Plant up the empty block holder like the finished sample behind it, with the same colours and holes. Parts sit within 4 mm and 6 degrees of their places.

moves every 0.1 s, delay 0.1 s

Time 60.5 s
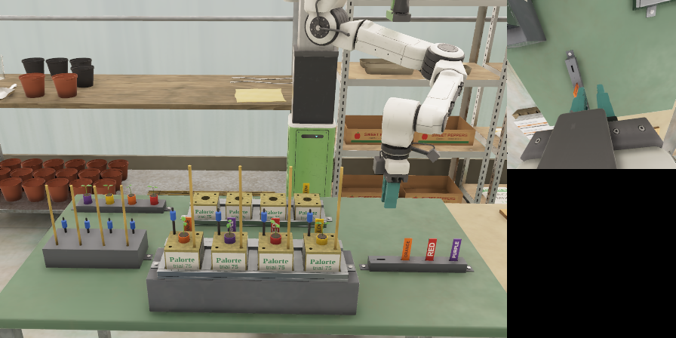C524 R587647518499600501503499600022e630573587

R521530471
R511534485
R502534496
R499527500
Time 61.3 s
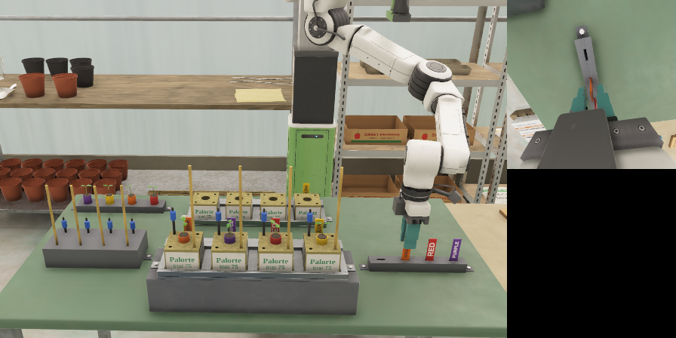C524 R595667506500600500503500600022e621583581

R499499500
hold
hold
R499499500
hold
hold
hold
R500499500500500500478
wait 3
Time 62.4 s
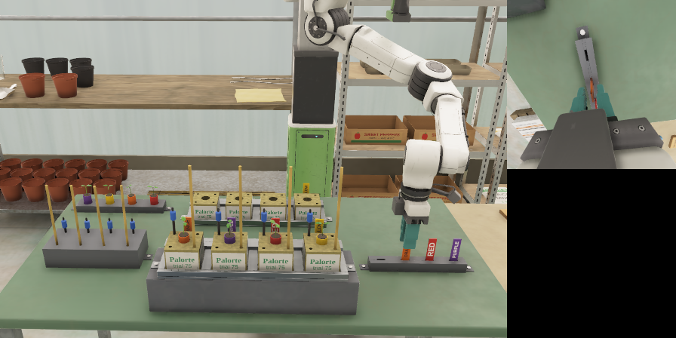C524 R595667506500600500503500600022e621583581

hold
hold
hold
hold
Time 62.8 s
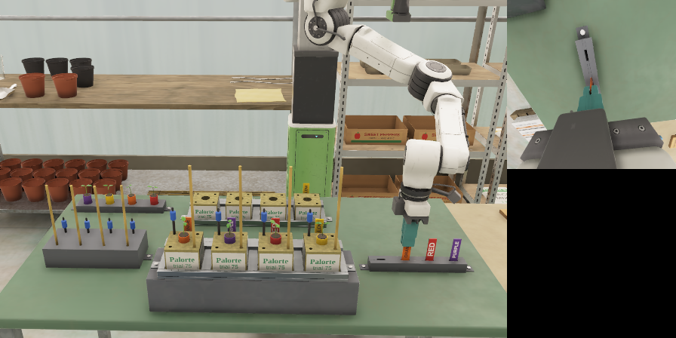C524 R595667506500600500503500600002e621583581

R500496501
R500485501
R500473500e507482500
R499464501
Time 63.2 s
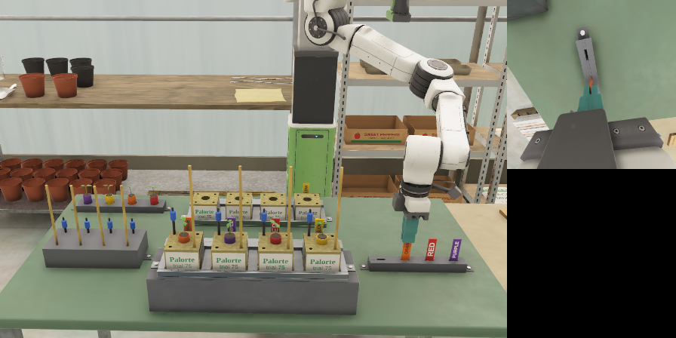C524 R595662506500600500503500600002e622582581

R493463504
R479468512
R465475520
R458482525e503490500
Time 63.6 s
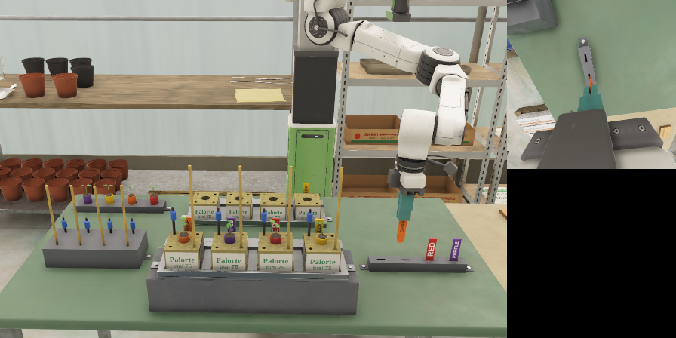C524 R589648510500600500503500600002e626574582

R455488527e500493498
R453491528e496495494
R453492528
R453494528
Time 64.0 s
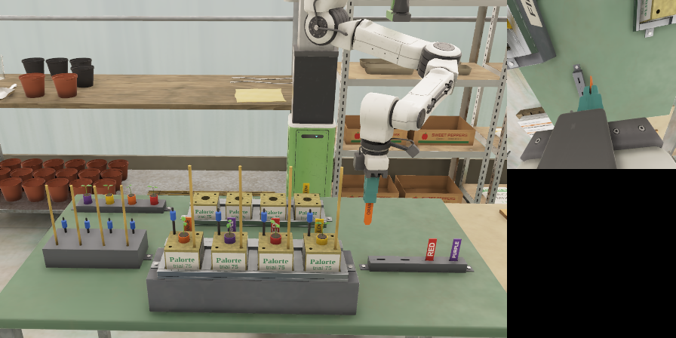C524 R570643521500600500503500600002e626570581

R453495527
R453496527
R453496527e482501483
R453497528e479500481
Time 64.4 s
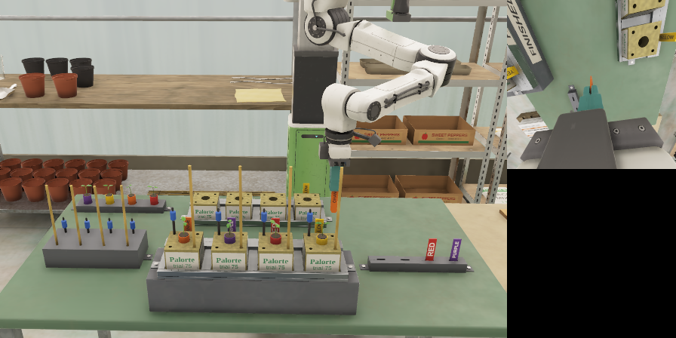C524 R550641533500600500503500600002e621572576

R453497528
R453499528
R453499527
R453499528
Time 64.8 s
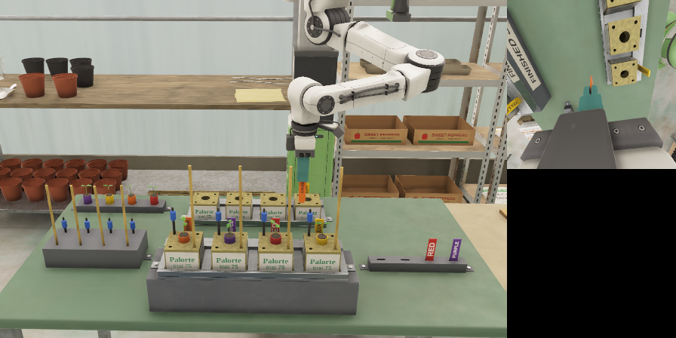C524 R530640545500600500503500600002e611573568

R453500528e461505479
R453501528
R453502527
R453502528
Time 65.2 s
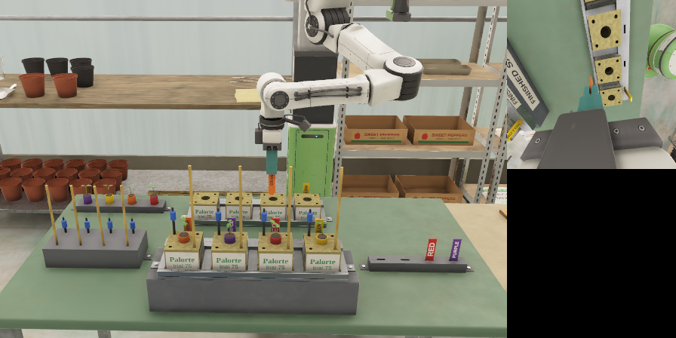C524 R510641557500600500503500600002e595576559

R453503528
R453504528e449506489
R453504527
R454505527
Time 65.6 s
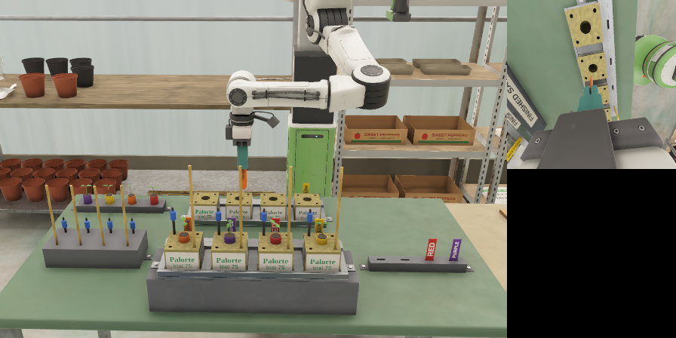C524 R490642569500600500503500600002e574580554

R454508527
R454511527
R458514525e452508506
R468520520
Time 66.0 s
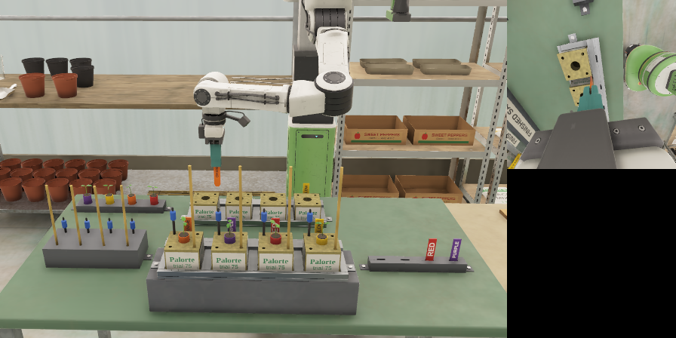C524 R470646581500600500503500600002e551584554

R479524512
R490525505
R498521502
R501512500
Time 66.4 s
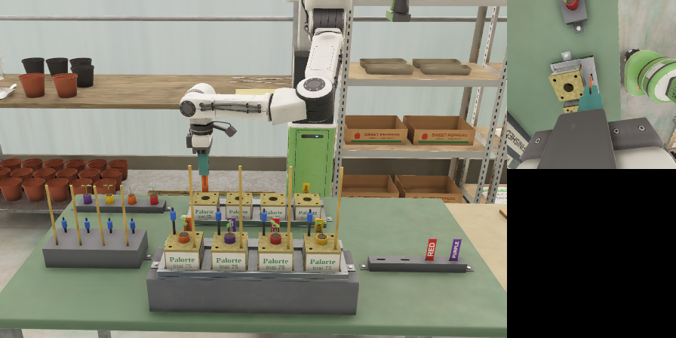C524 R463656585500600500503500600002e540589557

R500504500
R500501500
hold
hold
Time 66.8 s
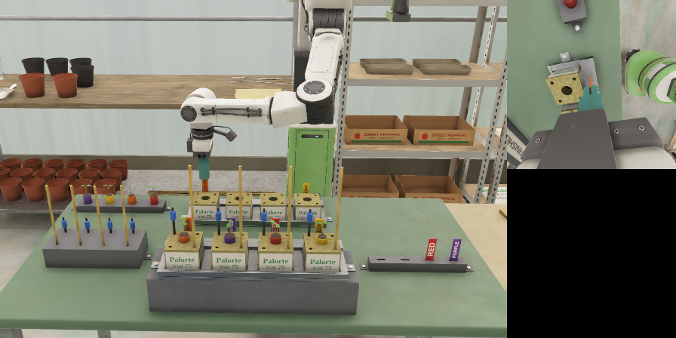C524 R463659586500600500503500600002e541591558

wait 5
R501500500
hold
hold
hold
R500500500
R502501500
